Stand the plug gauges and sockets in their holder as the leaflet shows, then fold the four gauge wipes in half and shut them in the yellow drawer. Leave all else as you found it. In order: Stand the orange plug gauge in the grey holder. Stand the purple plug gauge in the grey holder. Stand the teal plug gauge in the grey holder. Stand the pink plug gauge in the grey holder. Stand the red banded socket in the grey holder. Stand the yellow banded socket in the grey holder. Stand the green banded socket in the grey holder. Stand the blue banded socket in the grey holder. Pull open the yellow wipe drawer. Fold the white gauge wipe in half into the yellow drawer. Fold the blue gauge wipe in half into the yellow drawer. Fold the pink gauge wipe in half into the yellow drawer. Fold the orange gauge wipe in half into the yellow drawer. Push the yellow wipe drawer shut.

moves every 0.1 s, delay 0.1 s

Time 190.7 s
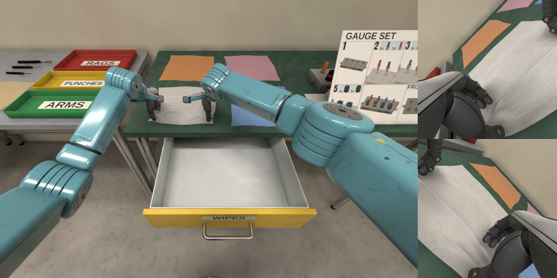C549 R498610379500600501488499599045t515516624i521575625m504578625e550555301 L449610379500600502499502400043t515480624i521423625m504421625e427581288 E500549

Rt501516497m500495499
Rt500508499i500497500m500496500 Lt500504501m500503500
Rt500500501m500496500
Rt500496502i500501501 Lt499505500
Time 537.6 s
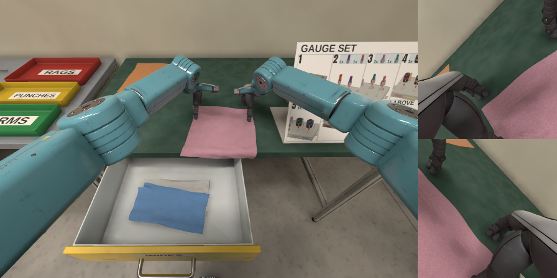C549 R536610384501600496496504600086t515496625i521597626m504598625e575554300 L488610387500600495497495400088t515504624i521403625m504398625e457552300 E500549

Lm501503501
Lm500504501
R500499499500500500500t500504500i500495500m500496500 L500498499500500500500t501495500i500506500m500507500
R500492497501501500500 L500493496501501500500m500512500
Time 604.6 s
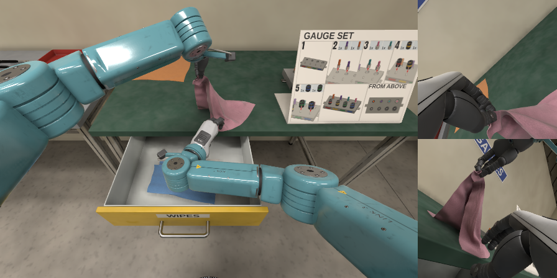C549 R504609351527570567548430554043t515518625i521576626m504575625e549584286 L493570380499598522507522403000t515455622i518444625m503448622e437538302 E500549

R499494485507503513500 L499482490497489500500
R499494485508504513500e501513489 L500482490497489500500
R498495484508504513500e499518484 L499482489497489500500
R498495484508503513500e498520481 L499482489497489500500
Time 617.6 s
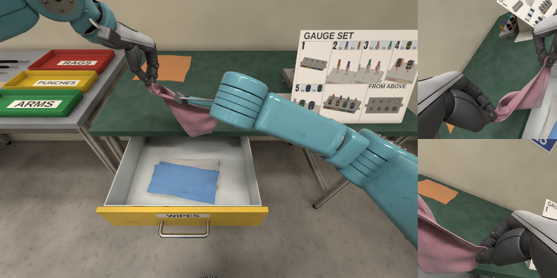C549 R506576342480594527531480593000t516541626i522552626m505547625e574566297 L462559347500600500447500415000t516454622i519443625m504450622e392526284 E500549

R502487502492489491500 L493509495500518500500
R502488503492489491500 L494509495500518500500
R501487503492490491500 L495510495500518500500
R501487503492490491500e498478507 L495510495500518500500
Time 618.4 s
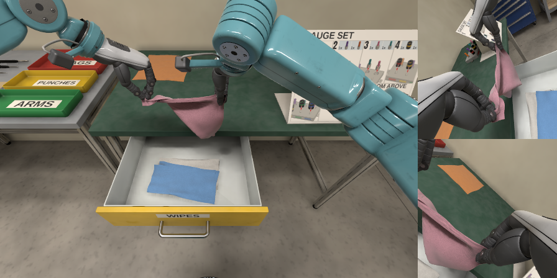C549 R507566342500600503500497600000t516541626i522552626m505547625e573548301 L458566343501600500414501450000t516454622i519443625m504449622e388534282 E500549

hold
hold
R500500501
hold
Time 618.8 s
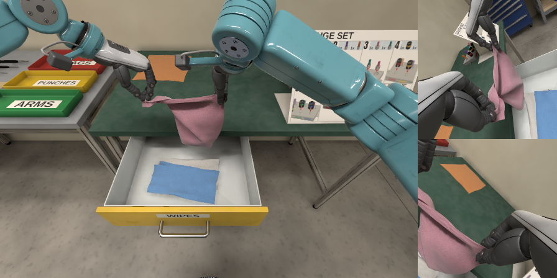C549 R507566343500600503500497600000t516541626i522552626m505547625e573548301 L458566343501600501413501450000t516454622i519443625m504449622e388534282 E500549

hold
hold
hold
hold
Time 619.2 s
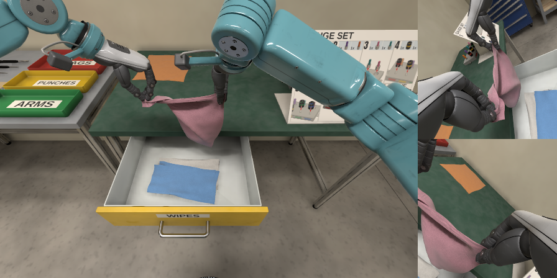C549 R507566343500600503500497600000t516541626i522552626m505547625e573548302 L458566343501600501413501450000t516454622i519443625m504449622e388534282 E500549

hold
hold
hold
hold
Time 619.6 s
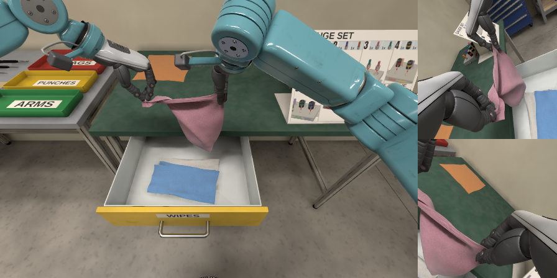C549 R507566343500600503500497600000t516541626i522552626m505547625e573548302 L458566343501600501413501450000t516454622i519443625m504449622e388534282 E500549

hold
hold
hold
hold
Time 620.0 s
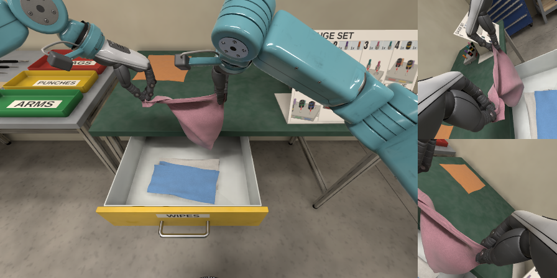C549 R507566343500600503500497600000t516541626i522552626m505547625e573548302 L458566343501600501413501450000t516454622i519443625m504449622e388534282 E500549

hold
hold
hold
hold
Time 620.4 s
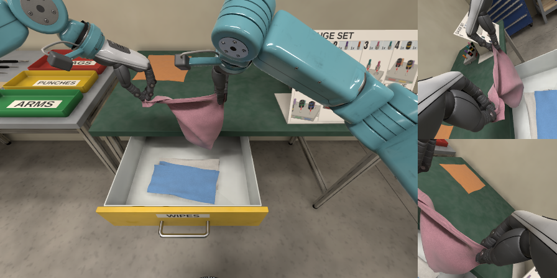C549 R507566343500600503500497600000t516541626i522552626m505547625e573548302 L458566343501600501413501450000t516454622i519443625m504449622e388534282 E500549

hold
hold
hold
hold
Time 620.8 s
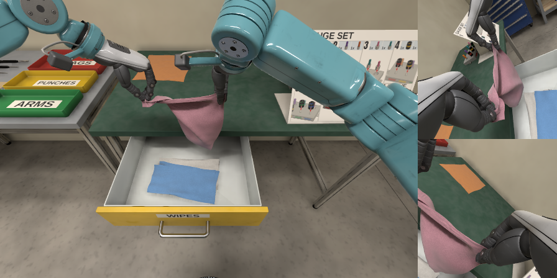C549 R507566343500600503500497600000t516541626i522552626m505547625e573548302 L458566343501600501413501450000t516454622i519443625m504449622e388534282 E500549

hold
hold
hold
hold
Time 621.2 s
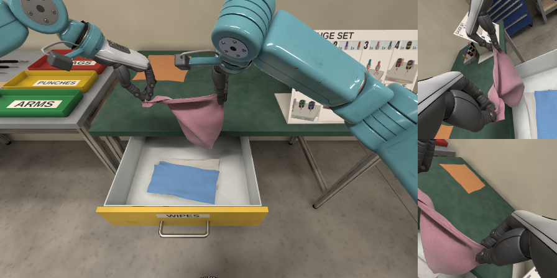C549 R507566343500600503500497600000t516541626i522552626m505547625e573548302 L458566343501600501413501450000t516454622i519443625m504449622e388534282 E500549

hold
hold
hold
hold
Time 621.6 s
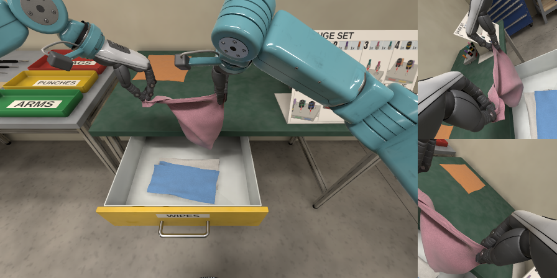C549 R507566343500600503500497600000t516541626i522552626m505547625e573548302 L458566343501600501413501450000t516454622i519443625m504449622e388534282 E500549

hold
hold
R501499500502499500500 L501500500499492501500
R501499499504499500500e505494500 L502499500499484501500
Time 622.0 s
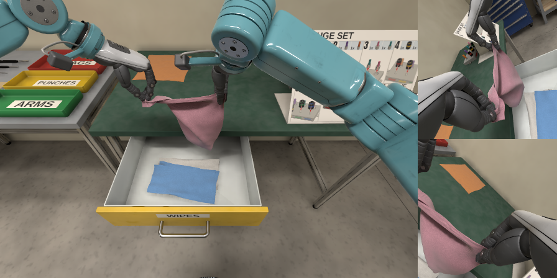C549 R507566343500600504500496600000t516541626i522552626m505547625e573548301 L459566343500600500416500446000t516454622i519443625m504449622e388534282 E500549

R501499499505500500500e507492500 L502498500500480501500
R500499499505500500500e505493500 L502498500500480501500
R500499499505500500500e504497499 L502499500499481500500
R500498499505500500500 L502499500499481500500
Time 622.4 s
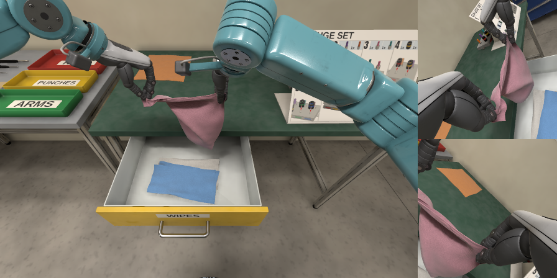C549 R507566343500599511500489599000t516541626i522552626m505547625e576546301 L459566343499600499434499425000t516454622i519443625m504450622e388531281 E500549

R500499499504500500500 L502498500500480501500
R500499499504500500500 L502498500500480501500
R501499499505500500500 L502499500499480500500e506491504
R500499499505500500500 L501499500499480500500
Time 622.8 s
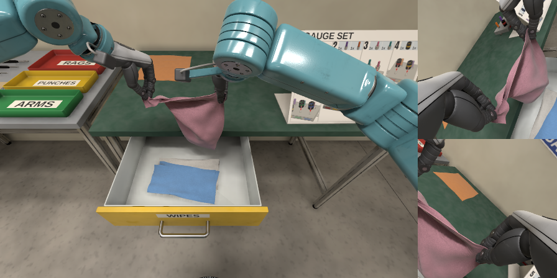C549 R507565343500598518500482598000t516541626i522552626m505547625e576546301 L460565343499600498458498409000t516454622i519443625m504450622e390528282 E500549

R500499499505500500500 L501498500500481501500
R500499499505500500500 L501498500500481501500
R500499499505500500500 L501499500499480500500
R500499499504500500500 L501499500499480500500
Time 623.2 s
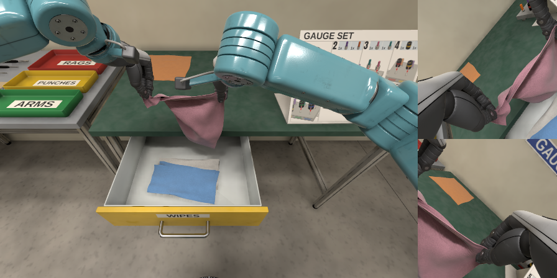C549 R507565342500597525500475597000t516541626i522552626m505547625e577547301 L461565343500600497485497401000t517454622i518443625m504450622e393526285 E500549

R500498500505500500500 L500499500499480500500
R500499500505500500500 L500498500499480500500e512491507
R500499499505500500500 L500498500499480500500
R501499499505500500500 L499498500499480501500
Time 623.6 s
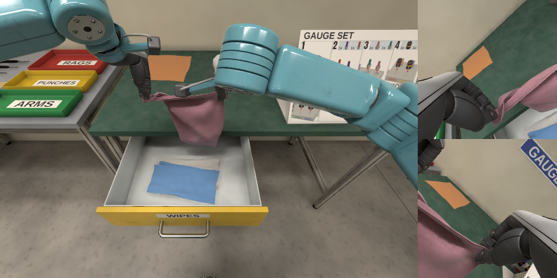C549 R507564342500595532500468595000t516541626i522552626m505547625e578547301 L461564343501600495514495401000t517453622i518443625m504450622e398522288 E500549

R501498499505500500500 L500499500499481501500
R500499499504500500500 L500499500500481500500
R500499500504500500500 L500499500500480500500
R500499500505500500500 L499498500499480500500
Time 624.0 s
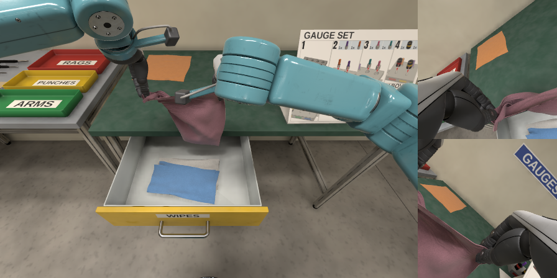C549 R507563342500593538500462593000t516541626i522552626m505546625e578547300 L460563343502600495542494409000t517453622i518443625m504450622e404521291 E500549

R500499499505500500500 L500499500499480500500
R500499499505500500500 L500499500499480500500e514489504
R500499499505500500500 L500499500499481500500e514481502
R500499499505500500500 L500498500500481500500e516478500
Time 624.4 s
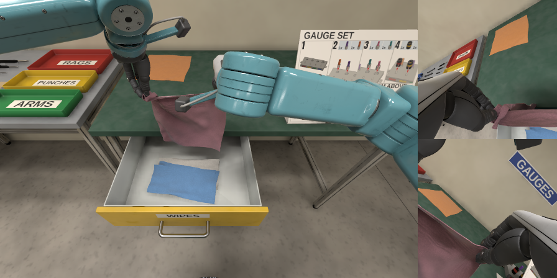C549 R507563342499589545500455589000t516541626i522552626m505546625e579548300 L461563343505600494566493425000t518453622i518443625m504451622e410517293 E500549

R500499499505500500500 L500498500500480499500e516478499
R500499500505500499500 L499498500500480499500e517477498
R500500499505500499500 L499498500499481499500e518479498
R500499499505500500500 L500498500499481500500e518484499
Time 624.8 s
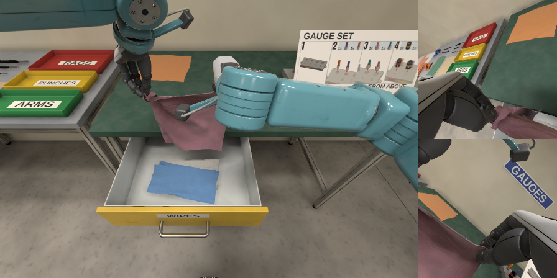C549 R507562342500586551500449586000t516541626i522552626m505546625e579548300 L460562343507600496584491446000t518453622i518442626m504451622e417508292 E500549

R500499499505500500500 L500498500500480500500e517487499
R500499499504500500500 L500499500500480499500e517488499
R500499499505500500500 L500499500500480499500
R500499500505500500500 L500498500500482499500e514495501
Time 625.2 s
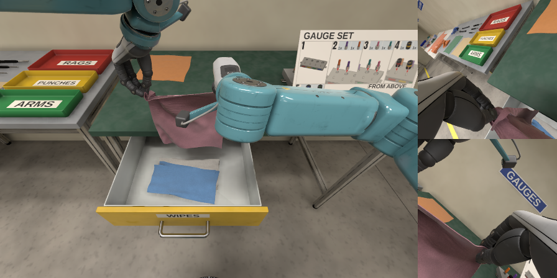C549 R507562342500582557500443582000t516541626i522552626m505546625e580549300 L460562343509600498596490473000t518453622i518442626m504451622e423504292 E500549

R500500500 L500499500500489500500
hold
hold
hold
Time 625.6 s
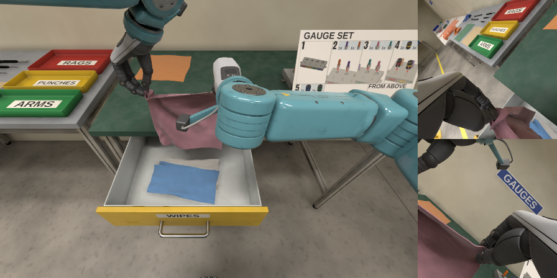C549 R507561342500581559500441581000t516541626i522552626m505546625e580549300 L460561343510600499598490482000t518453622i518442626m504451622e426503292 E500549

hold
hold
hold
hold
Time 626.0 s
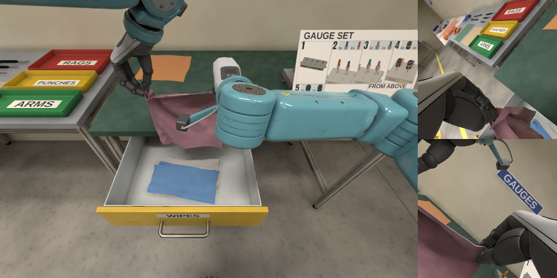C549 R507561342500581559500441581000t516541626i522552626m505546625e580549300 L461561343510600499598490482000t518453622i518442626m504451622e426503293 E500549

hold
hold
hold
hold
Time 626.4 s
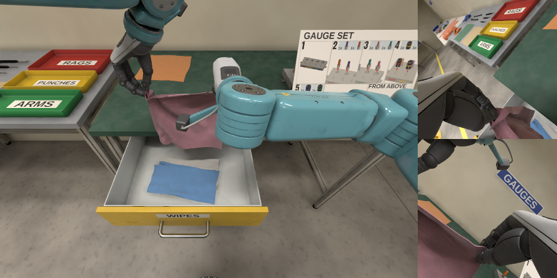C549 R507561342500581559500441581000t516541626i522552626m505546625e580549300 L460561343510600499598490482000t518453622i518442626m504451622e426503293 E500549

hold
L500500500500499500500
hold
hold
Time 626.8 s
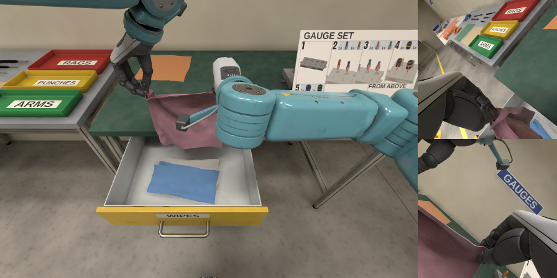C549 R507561342500581559500441581000t516541626i522552626m505546625e580549300 L460561343510600499598490483000t518453622i518442626m504451622e426503293 E500549

hold
hold
hold
R501494501498502500500 L504506497
R501487502496505500500e493489504 L508512495
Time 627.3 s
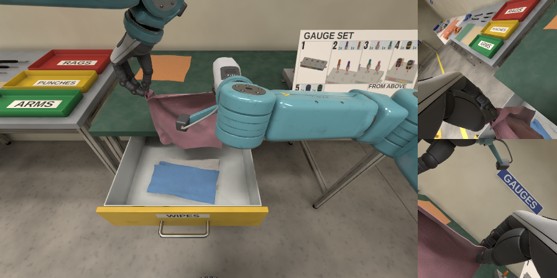C549 R507561342500581558500442581000t516541626i522552626m505546625e579549300 L461561343510600499598490483000t518453622i518442626m504451622e426503293 E500549

R501484502495506500500e490486504 L509515494
R501484502494506501500 L508514494t501480490
R503484502494508501500 L506509493502502498500t499491495i502511495m500496501
R504484503494511501500e485485504 L503504493505503497500t498511501i503496499m500484503
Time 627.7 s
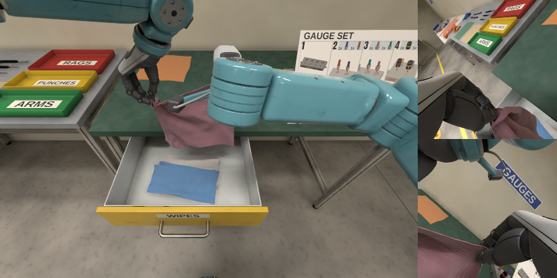C549 R508555343504586552508448585000t516541626i522552626m505546625e575544302 L464567340510600499598490483000t518453622i518442626m504451622e427505294 E500549

R503485503493512501500e488467503 L500500493507503497500t497526503i502485500m500479503e488492493
R503486502493512501500e491457501 L500500493507503497500t496528503i501484500m500483502
R503489501495509501500e494464499 L501502494509505496500m500488500
R500500500500500500500e500500500 L500500500500500500500t500507500m500494500
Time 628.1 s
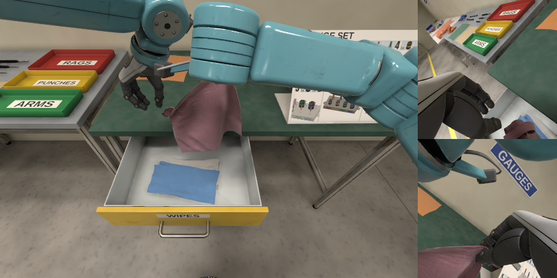C549 R510549344511590542523456587000t516541626i522552626m505546625e571530302 L465568338514599508597488477033t515477625i521428625m504430625e421502291 E500549

Li500499500
hold
hold
hold
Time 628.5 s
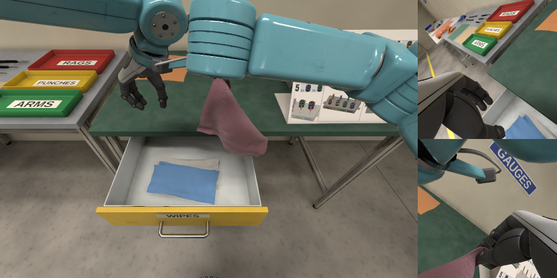C549 R510550344510590543521456587000t516541626i522552626m505546625e571533302 L465568338513599507597488478040t515481625i521425625m504426625e423503291 E500549

hold
hold
hold
hold
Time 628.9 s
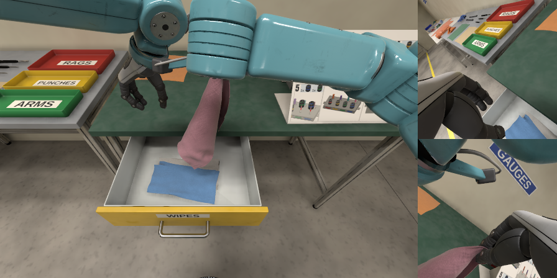C549 R510550344510590543521456587000t516541626i522552626m505546625e571533302 L465568338514599507597488478040t515481625i521425625m504426625e423503292 E500549

hold
hold
hold
hold
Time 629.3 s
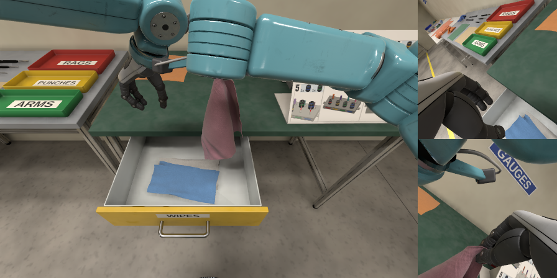C549 R510550344510590543521456587000t516541626i522552626m505546625e571533302 L465568338514599507597488478040t515481625i521425625m504426625e423503292 E500549

hold
hold
hold
hold
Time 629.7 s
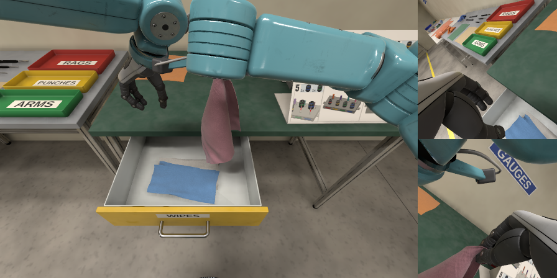C549 R510550344510590543521456587000t516541626i522552626m505546625e571533302 L465568338514599507597488478040t515481625i521425625m504426625e423503292 E500549

hold
hold
hold
hold
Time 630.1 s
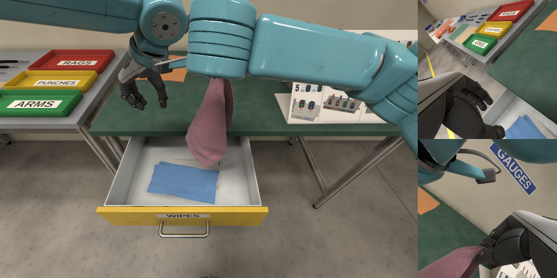C549 R510550344510590543521456587000t516541626i522552626m505546625e571533302 L465568338514599507597488478040t515481625i521425625m504426625e423503292 E500549

hold
hold
hold
hold
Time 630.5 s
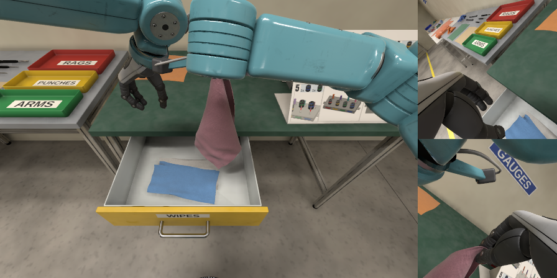C549 R510550344510590543521456587000t516541626i522552626m505546625e571533302 L465568338514599507597488478040t515481625i521425625m504426625e423503292 E500549

hold
hold
hold
hold
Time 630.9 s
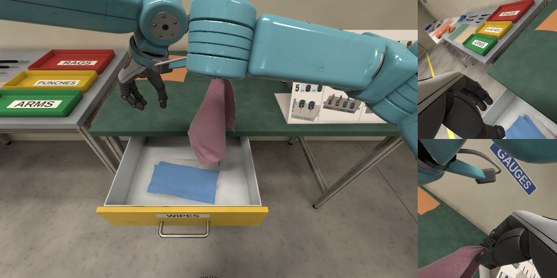C549 R510550344510590543521456587000t516541626i522552626m505546625e571533302 L465568338514599507597488478040t515481625i521425625m504426625e423503292 E500549

hold
hold
hold
hold
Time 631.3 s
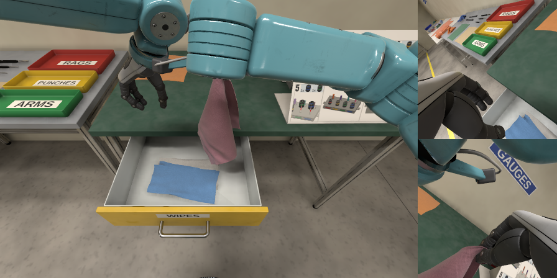C549 R510550344510590543521456587000t516541626i522552626m505546625e571533302 L465568338514599507597488478040t515481625i521425625m504426625e423503292 E500549

hold
hold
hold
hold
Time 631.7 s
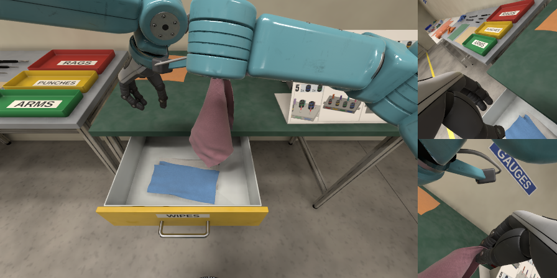C549 R510550344510590543521456587000t516541626i522552626m505546625e571533302 L465568338514599507597488478040t515481625i521425625m504426625e423503292 E500549

hold
hold
hold
hold
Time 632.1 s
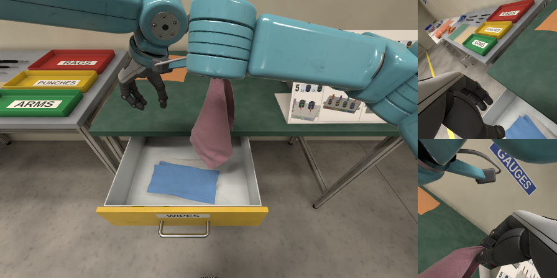C549 R510550344510590543521456587000t516541626i522552626m505546625e571533302 L465568338514599507597488478040t515481625i521425625m504426625e423503292 E500549

hold
hold
hold
hold
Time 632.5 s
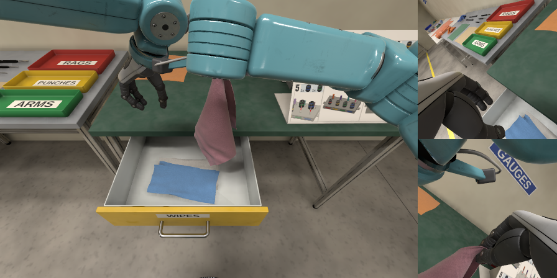C549 R510550344510590543521456587000t516541626i522552626m505546625e571533302 L465568338514599507597488478040t515481625i521425625m504426625e423503292 E500549

hold
hold
hold
hold
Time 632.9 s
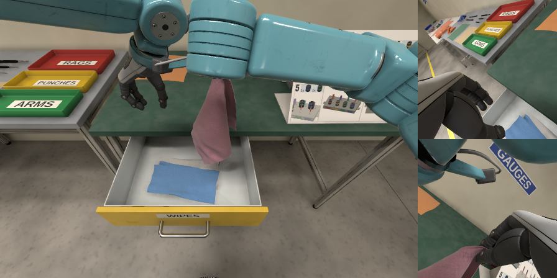C549 R510550344510590543521456587000t516541626i522552626m505546625e571533302 L465568338514599507597488478040t515481625i521425625m504426625e423503292 E500549

hold
hold
hold
hold
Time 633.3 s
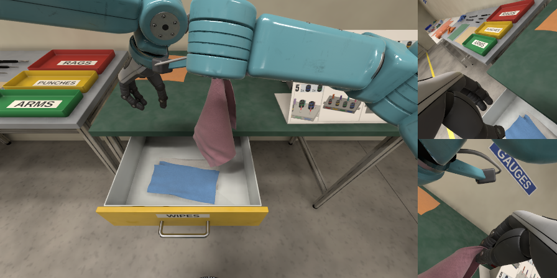C549 R510550344510590543521456587000t516541626i522552626m505546625e571533302 L465568338514599507597488478040t515481625i521425625m504426625e423503292 E500549

hold
hold
hold
hold
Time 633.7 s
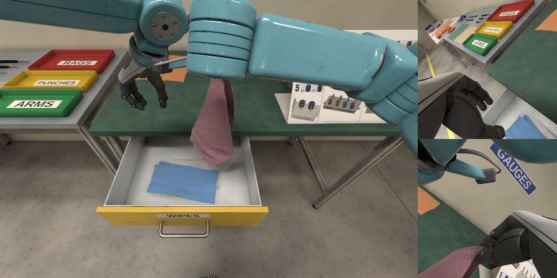C549 R510550344510590543521456587000t516541626i522552626m505546625e571533302 L465568338514599507597488478040t515481625i521425625m504426625e423503292 E500549

hold
hold
hold
hold
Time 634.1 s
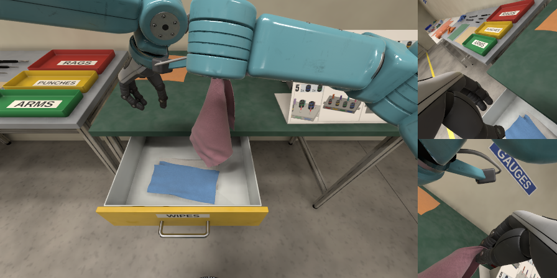C549 R510550344510590543521456587000t516541626i522552626m505546625e571533302 L465568338514599507597488478040t515481625i521425625m504426625e423503292 E500549

hold
hold
hold
hold
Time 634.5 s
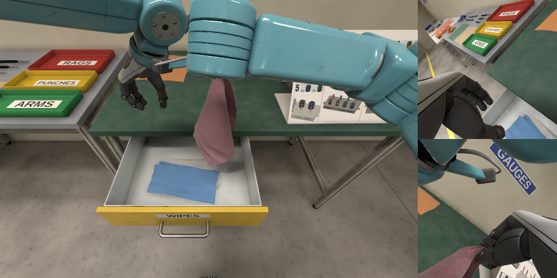C549 R510550344510590543521456587000t516541626i522552626m505546625e571533302 L465568338514599507597488478040t515481625i521425625m504426625e423503292 E500549

hold
hold
hold
hold
